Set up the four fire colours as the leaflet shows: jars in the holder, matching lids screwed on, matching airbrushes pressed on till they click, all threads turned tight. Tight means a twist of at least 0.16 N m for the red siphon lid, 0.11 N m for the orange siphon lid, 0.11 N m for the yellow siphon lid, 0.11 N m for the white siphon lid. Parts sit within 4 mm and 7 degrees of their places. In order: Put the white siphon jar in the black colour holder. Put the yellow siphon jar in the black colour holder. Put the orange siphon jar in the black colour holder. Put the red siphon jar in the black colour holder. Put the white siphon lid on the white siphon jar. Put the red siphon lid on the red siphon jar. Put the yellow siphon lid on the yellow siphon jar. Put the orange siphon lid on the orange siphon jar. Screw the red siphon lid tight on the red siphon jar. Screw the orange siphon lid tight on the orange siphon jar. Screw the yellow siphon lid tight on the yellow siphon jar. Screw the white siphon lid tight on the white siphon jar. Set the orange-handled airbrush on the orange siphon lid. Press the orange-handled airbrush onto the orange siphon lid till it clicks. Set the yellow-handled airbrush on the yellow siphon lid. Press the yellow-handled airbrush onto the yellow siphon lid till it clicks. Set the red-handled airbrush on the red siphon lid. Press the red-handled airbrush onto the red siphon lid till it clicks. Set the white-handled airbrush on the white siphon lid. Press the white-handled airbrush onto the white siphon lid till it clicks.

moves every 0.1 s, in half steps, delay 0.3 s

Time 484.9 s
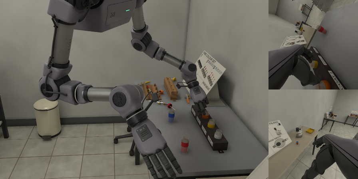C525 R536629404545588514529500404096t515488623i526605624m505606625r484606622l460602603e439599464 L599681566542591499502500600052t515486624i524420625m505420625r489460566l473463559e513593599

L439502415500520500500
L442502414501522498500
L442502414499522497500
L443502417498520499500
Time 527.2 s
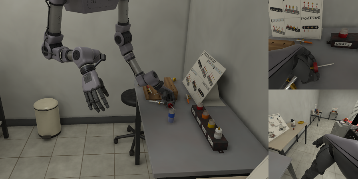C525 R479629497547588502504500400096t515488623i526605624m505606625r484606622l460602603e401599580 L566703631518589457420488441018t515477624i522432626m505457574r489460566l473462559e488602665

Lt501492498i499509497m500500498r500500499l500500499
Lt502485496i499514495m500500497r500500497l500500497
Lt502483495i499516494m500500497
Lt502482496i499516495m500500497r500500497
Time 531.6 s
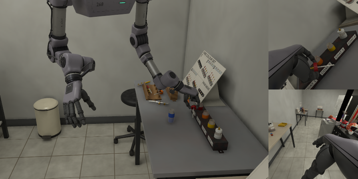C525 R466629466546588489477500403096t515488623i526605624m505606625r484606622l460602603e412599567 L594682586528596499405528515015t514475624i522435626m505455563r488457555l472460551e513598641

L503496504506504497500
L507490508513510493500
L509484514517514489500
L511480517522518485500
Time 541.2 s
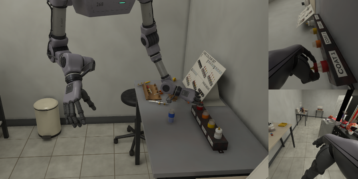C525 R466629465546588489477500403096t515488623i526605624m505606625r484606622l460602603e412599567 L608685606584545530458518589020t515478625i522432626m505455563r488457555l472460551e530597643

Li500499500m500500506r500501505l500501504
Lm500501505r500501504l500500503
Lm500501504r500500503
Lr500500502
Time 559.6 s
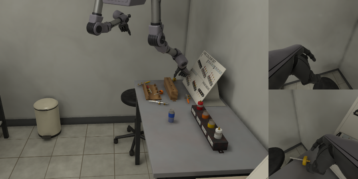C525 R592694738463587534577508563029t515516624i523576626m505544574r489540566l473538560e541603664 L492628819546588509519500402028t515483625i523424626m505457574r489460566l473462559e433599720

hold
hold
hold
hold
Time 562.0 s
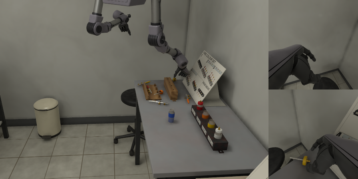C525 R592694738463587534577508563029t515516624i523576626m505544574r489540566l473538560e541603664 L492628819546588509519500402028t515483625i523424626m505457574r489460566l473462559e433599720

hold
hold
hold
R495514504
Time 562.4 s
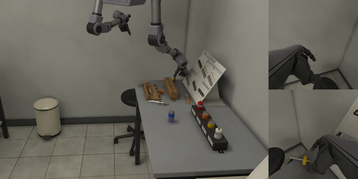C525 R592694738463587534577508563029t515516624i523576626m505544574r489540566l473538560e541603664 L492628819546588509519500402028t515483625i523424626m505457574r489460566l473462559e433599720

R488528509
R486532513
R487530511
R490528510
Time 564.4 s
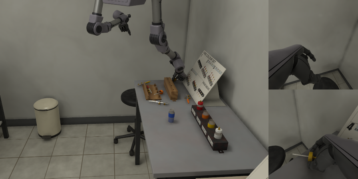C525 R588703742463586534577508563016t515525625i522568626m505544574r489540566l473538560e544603672 L492628819546588509519500402028t515483625i523424626m505457574r489460566l473462559e433599720

Rt503518496m500500497r500500497l500500498
Rm500500497l500500498
Rm500500497r500500497l500500498
hold
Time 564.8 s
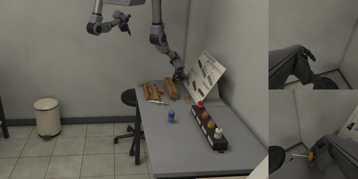C525 R588703742463586534577508563014t514525624i522566625m505544570r489540562l473538556e544603672 L492628819546588509519500402028t515483625i523424626m505457574r489460566l473462559e433599720

Rm500500497r500501497l500501498
R500498500
R501480498
R501458494498500499500m500500497r500501498l500501498
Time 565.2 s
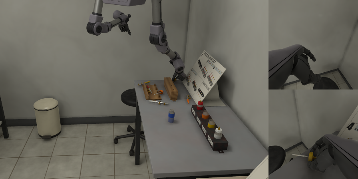C525 R588703741463586534577508563014t514525624i522566625m505544567r489540559l473538554e544603672 L492629819546588509519500402028t515483625i523424626m505457574r489460566l473462559e433599720

R505452469489504494500
R513454441482508488500
R519462419475510484500m500501499r500501499l500501499
R523468410471510482500
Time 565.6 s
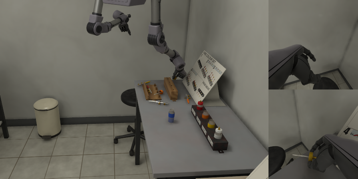C525 R589697739465588532578509562014t514526624i522566625m505544564r488542556l472539552e538603666 L492628819546588509519500402028t515483625i523424626m505457574r489460566l473462559e433599720

R524470404469510481500
R524472404470510479500
R523472403470510479500
R524474406469510481500
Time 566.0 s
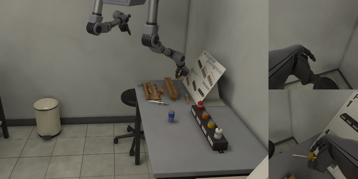C525 R594689720478596516584510554014t514526624i522566625m505545563r488543556l472540551e530601654 L492628819546588509519500402028t515483625i523424626m505457574r489460566l473462559e433599720

R524474406468510480500
R524474406469510481500
R522474405469510481500
R524476404468510480500
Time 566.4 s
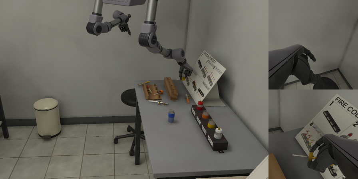C525 R600683700493600495589509545014t514526624i522566625m505545563r488543556l472540551e526598643 L492628819546588509519500402028t515483625i523424626m505457574r489460566l473462559e433599720

R525476407468510480500
R524474406469510481500
R524474404468510480500
R524476404468510480500t505517495
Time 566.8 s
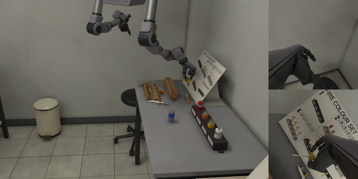C525 R605678679505596474593505537014t514526624i522566625m505545563r488543556l472540551e526595633 L492628819546588509519500402028t515483625i523424626m505457574r489460566l473462559e433599720

R525476407469510481500
R524476406469510481500
R524476404468510478500
R524476406470510479500
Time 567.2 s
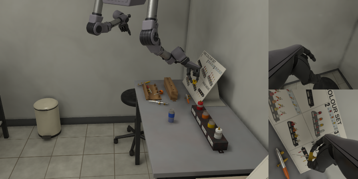C525 R611672658515587453596500529015t515526624i522566625m505545563r488543556l472540551e529590624 L492628819546588509519500402028t515483625i523424626m505457574r489460566l473462559e433599720

R526476405469512481500
R525478407469512481500
R524478413469510481500
R521480416471508482500
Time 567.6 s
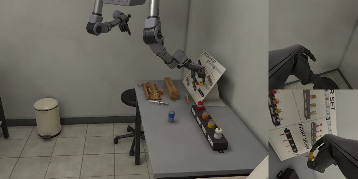C525 R616666637522571434597491523015t516526624i522566625m505545563r488543556l472540551e533587618 L492629819546588509519500402028t515483625i523424626m505457574r489460566l473462559e433599720

R517484434478508486500
R513488455484506491500
R508494477t502517496
hold
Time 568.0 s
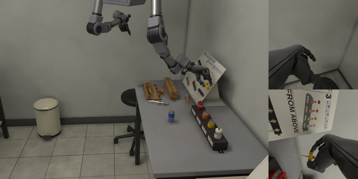C525 R621661619525554420597483519015t516526624i522566625m505545563r488543556l472540551e538585615 L492629819546588509519500402028t515483625i523424626m505457574r489460566l473462559e433599720

R500500500498500499500
R499500502
R500500500
hold
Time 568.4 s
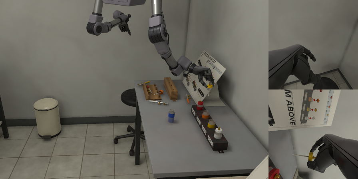C525 R622660616525550417597482518015t515526624i522566625m505545563r488543556l472540551e539584615 L492629819546588509519500402028t515483625i523424626m505457574r489460566l473462559e433599720

hold
hold
hold
hold
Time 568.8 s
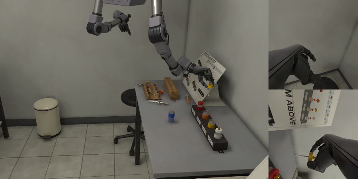C525 R622660616525550417597482518015t515526624i522566625m505545563r488543556l472540551e539584615 L492629819546588509519500402028t515483625i523424626m505457574r489460566l473462559e433599720

hold
hold
hold
hold
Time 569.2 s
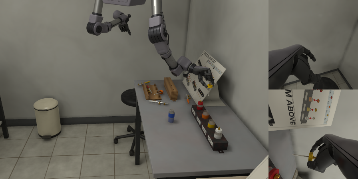C525 R622660616525550417597482518015t515526624i522566625m505545563r488543556l472540551e539584615 L492629819546588509519500402028t515483625i523424626m505457574r489460566l473462559e433599720

hold
hold
B499493492
B496480476
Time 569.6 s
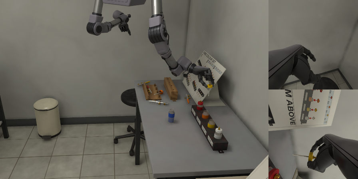C525 R622660616525550417597482518015t515526624i522566625m505545563r488543556l472540551e539584615 L492628819546588509519500402028t515483625i523424626m505457574r489460566l473462559e433599720

B492464458
B489452445
B488447438
B488450441
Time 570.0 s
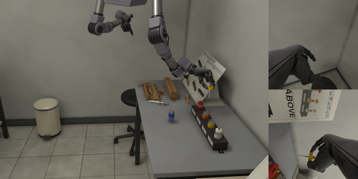C525 R621660603520550416598482512015t515526624i522566625m505545563r488543556l472540551e539584606 L504628813547588506512500401028t515483625i523424626m505457574r489460566l473462559e440599718

B491459452
B494471467
hold
hold
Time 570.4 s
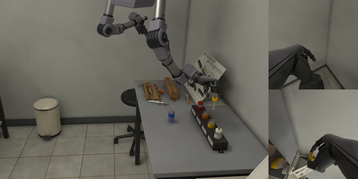C525 R617660564506550414598482496015t515526624i522566625m505545563r488543556l472540551e535584582 L536629791547588498496500400028t515483625i523424626m505457574r489460566l473462559e457599708

hold
hold
hold
hold
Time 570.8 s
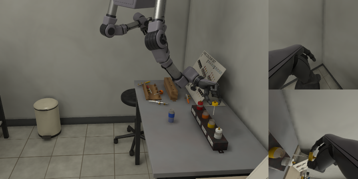C525 R615660559504550414598482494015t515526624i522566625m505545563r488543556l472540551e535584578 L540628788547588497494500400028t515483625i523424626m505457574r489460566l473462559e459599707

hold
hold
hold
hold
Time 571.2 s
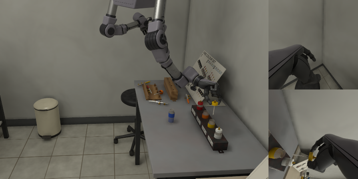C525 R615660559504550414598482494015t515526624i522566625m505545563r488543556l472540551e535584579 L540628788547588497493500400028t515483625i523424626m505457574r489460566l473462559e459599707

hold
hold
hold
hold
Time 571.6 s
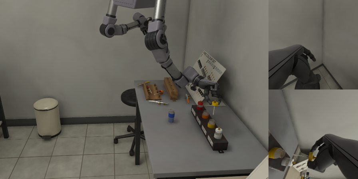C525 R615660559504550414598482494015t515526624i522566625m505545563r488543556l472540551e535584578 L540629788547588497493500400028t515483625i523424626m505457574r489460566l473462559e459599707

hold
R497514496502500501500
R497530494505500503500t504518495
R498544495
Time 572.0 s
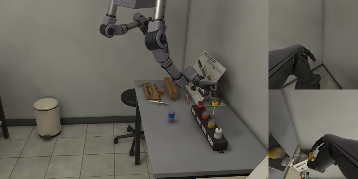C525 R615660559504550414598482494015t515526624i522566625m505545563r488543556l472540551e535584578 L540629788547588497493500400028t515483625i523424626m505457574r489460566l473462559e459599707

R499550497504500500500
R498550499509500500500
R500542496513500500500
R501540494518500501500
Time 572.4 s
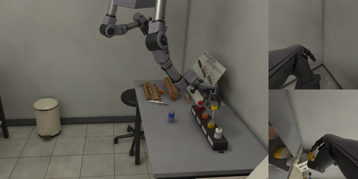C525 R615669558503553415598483493015t515526624i522566625m505545563r488543556l472540551e537588582 L540628788547588497494500400028t515483625i523424626m505457574r489460566l473462559e459599707

R500538496518500501500
R500534496516500500500
R500528496513500500500
R500518496
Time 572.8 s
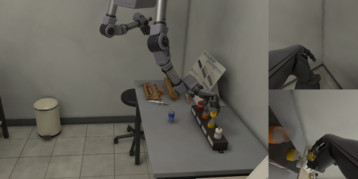C525 R615678557503562421598484491015t515526624i522566625m505545563r488543556l472540551e539589584 L540628788547588497493500400028t515483625i523424626m505457574r489460566l473462559e459599707

hold
hold
hold
hold
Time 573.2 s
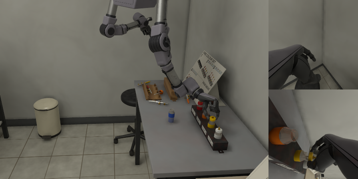C525 R615682557503566425598485490015t515526624i522566625m505545563r488543556l472540551e540590585 L540628788547588497493500400028t515483625i523424626m505457574r489460566l473462559e459599707

hold
hold
hold
hold
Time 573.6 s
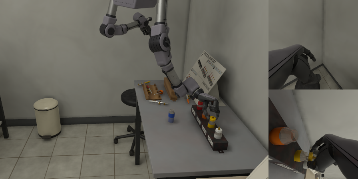C525 R615682557503566425598485490015t515526624i522566625m505545563r488543556l472540551e540590585 L540628788547588497493500400028t515483625i523424626m505457574r489460566l473462559e459599707

hold
hold
hold
hold
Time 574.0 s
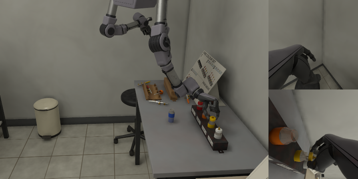C525 R615682557503566425598485490015t515526624i522566625m505545563r488543556l472540551e540590585 L540628788547588497493500400028t515483625i523424626m505457574r489460566l473462559e459599707

hold
hold
hold
hold
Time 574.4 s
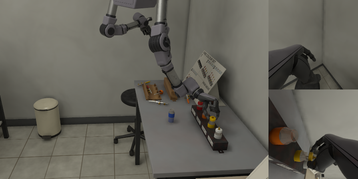C525 R615682557503566425598485490015t515526624i522566625m505545563r488543556l472540551e540590585 L540628788547588497493500400028t515483625i523424626m505457574r489460566l473462559e459599707

hold
hold
hold
hold
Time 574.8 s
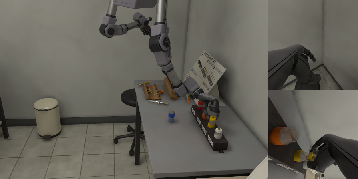C525 R615682557503566425598485490015t515526624i522566625m505545563r488543556l472540551e540590585 L540628788547588497493500400028t515483625i523424626m505457574r489460566l473462559e459599707

hold
hold
hold
hold
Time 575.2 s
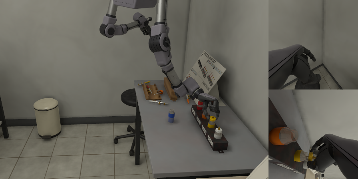C525 R615682557503566425598485490015t515526624i522566625m505545563r488543556l472540551e540590585 L540628788547588497493500400028t515483625i523424626m505457574r489460566l473462559e459599707

hold
hold
hold
hold
